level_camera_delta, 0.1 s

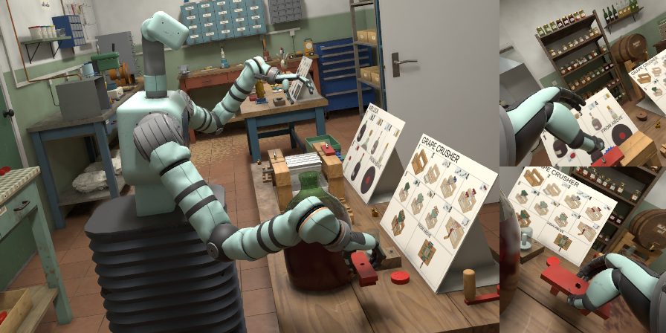R 168 546 1015, 5 94 34, 100 -7 5, 29, tips 12 17 105, 20 58 105, 5 58 105. L 140 289 1813, 33 86 -38, -93 37 4, 62, tips 13 -1 104, 20 -77 105, 5 -76 105. Base. Camera 1409, -4 27 96, 99 15 0

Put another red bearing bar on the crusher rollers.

R489470501500500500485t501518496i499491498m500491497 L500500500500500500499t500500500i500500500 B500500500
